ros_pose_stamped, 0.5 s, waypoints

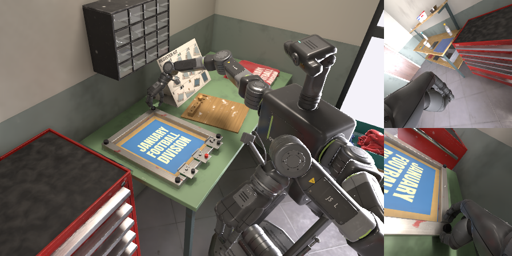R 254 -750 64, 0 -1 -100, 100 6 0, 30, tips 16 24 124, 24 69 125, 7 69 125, -10 41 66, -21 39 60. L 504 246 402, 0 0 -100, -100 0 0, 0, tips 13 -49 121, 21 -45 123, 5 -50 125, -12 -51 122, -28 -88 110. Base. Camera 780 520 975, -41 -67 -61, -87 49 5
right_pose: {position: {x: 0.2538, y: -0.7498, z: 0.0644}, orientation: {x: 0.684, y: 0.729, z: -0.002, w: 0.001}}
right_gripper: {position: 0.0299}
right_thumb: {thumb_x: 0.0156, thumb_y: 0.0242, thumb_z: 0.1239}
right_index: {index_x: 0.0240, index_y: 0.0689, index_z: 0.1251}
right_middle: {middle_x: 0.0066, middle_y: 0.0691, middle_z: 0.1251}
right_ring: {ring_x: -0.0098, ring_y: 0.0406, ring_z: 0.0658}
right_little: {little_x: -0.0215, little_y: 0.0387, little_z: 0.0596}
left_pose: {position: {x: 0.5035, y: 0.2461, z: 0.4016}, orientation: {x: -0.706, y: 0.708, z: 0.000, w: 0.000}}
left_gripper: {position: 0.0000}
left_thumb: {thumb_x: 0.0130, thumb_y: -0.0492, thumb_z: 0.1210}
left_index: {index_x: 0.0209, index_y: -0.0450, index_z: 0.1232}
left_middle: {middle_x: 0.0051, middle_y: -0.0504, middle_z: 0.1247}
left_ring: {ring_x: -0.0121, ring_y: -0.0508, ring_z: 0.1217}
left_little: {little_x: -0.0276, little_y: -0.0881, little_z: 0.1096}
base: {forward: 0.0000, left: 0.0000, turn_left: 0.000}

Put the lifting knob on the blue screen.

right_pose: {position: {x: 0.2474, y: -0.7373, z: 0.0651}, orientation: {x: 0.684, y: 0.729, z: -0.001, w: 0.001}}
right_gripper: {position: 0.0303}
right_thumb: {thumb_x: 0.0155, thumb_y: 0.0240, thumb_z: 0.1239}
right_index: {index_x: 0.0240, index_y: 0.0688, index_z: 0.1251}
right_middle: {middle_x: 0.0067, middle_y: 0.0692, middle_z: 0.1251}
right_ring: {ring_x: -0.0098, ring_y: 0.0410, ring_z: 0.0657}
right_little: {little_x: -0.0214, little_y: 0.0391, little_z: 0.0594}
left_pose: {position: {x: 0.5032, y: 0.2460, z: 0.4018}, orientation: {x: -0.707, y: 0.708, z: 0.000, w: 0.001}}
left_gripper: {position: 0.0006}
left_thumb: {thumb_x: 0.0211, thumb_y: -0.0824, thumb_z: 0.0982}
left_index: {index_x: 0.0190, index_y: -0.0274, index_z: 0.1131}
left_middle: {middle_x: 0.0049, middle_y: -0.0383, middle_z: 0.1183}
left_ring: {ring_x: -0.0122, ring_y: -0.0512, ring_z: 0.1218}
left_little: {little_x: -0.0275, little_y: -0.0875, little_z: 0.1101}
base: {forward: -0.0002, left: 0.0000, turn_left: 0.000}
